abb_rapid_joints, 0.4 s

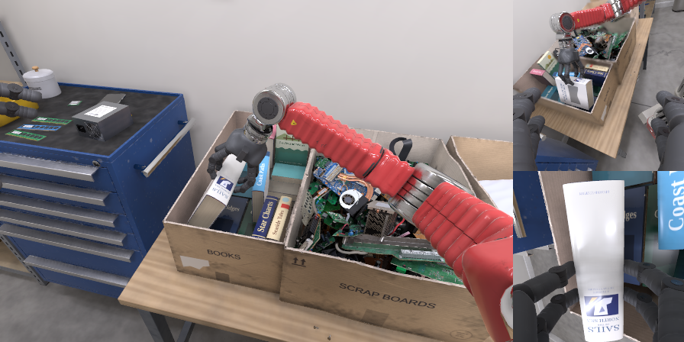R joints 51 46 -36 94 -110 83 -12, 607 -273 253, 33 34 -88, -65 -59 -48, 46, tips 18 -30 146, 18 32 146, -18 34 146, -18 -28 146. L joints 74 28 -36 84 -70 94 -154, 531 62 502, -15 -81 -57, -88 38 -30, 126, tips 18 74 147, 18 -74 147, -18 -74 147, -18 74 147. Torso joints 450. Camera 105 -46 687, 68 -42 -61, -53 -85 0
T_ROB_R: MoveAbsJ [50.7,46.0,-36.2,94.4,-110.4,82.6,-12.1], vmax, fine, tool0;
T_ROB_R: g_MoveTo 46.0;
T_ROB_R: Set_thumb [18.5,-29.6,145.9];
T_ROB_R: Set_index [18.4,32.4,146.1];
T_ROB_R: Set_middle [-18.4,33.9,145.8];
T_ROB_R: Set_ring [-18.4,-28.2,145.8];
T_ROB_L: MoveAbsJ [74.2,28.0,-36.3,84.5,-70.0,94.3,-154.2], vmax, fine, tool0;
T_ROB_L: g_MoveTo 126.1;
T_ROB_L: Set_thumb [18.4,74.0,146.6];
T_ROB_L: Set_index [18.4,-74.1,146.5];
T_ROB_L: Set_middle [-18.4,-74.1,146.5];
T_ROB_L: Set_ring [-18.4,74.1,146.5];
Set_torso [449.7];

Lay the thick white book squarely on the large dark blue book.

T_ROB_R: MoveAbsJ [44.4,45.9,-36.1,94.1,-112.1,73.6,-14.4], vmax, fine, tool0;
T_ROB_R: g_MoveTo 31.0;
T_ROB_R: Set_thumb [18.4,5.4,130.3];
T_ROB_R: Set_index [18.4,-17.7,120.4];
T_ROB_R: Set_middle [-18.4,-16.0,121.2];
T_ROB_R: Set_ring [-18.4,18.1,121.1];
T_ROB_L: MoveAbsJ [74.1,28.1,-36.3,84.7,-70.0,94.2,-154.2], vmax, fine, tool0;
